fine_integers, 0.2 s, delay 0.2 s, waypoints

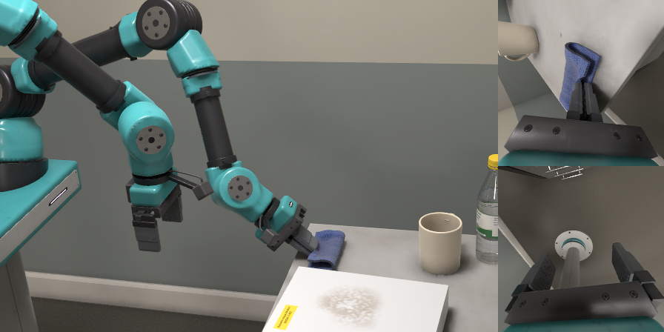R 573 -210 925, 0 0 -100, 0 -100 0, 94. L 782 19 774, 75 7 -66, -66 -5 -75, 3. Camera 1155 -1371 1643, -30 85 -43, 95 29 -8
57252,-21033,92534,-31411,-3,-2,9400,78172,1899,77438,-17795,16317,-7275,263

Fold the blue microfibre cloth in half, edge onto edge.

57248,-21031,92534,-31411,-4,3,9400,78556,1905,78044,-17781,16313,-7283,1563
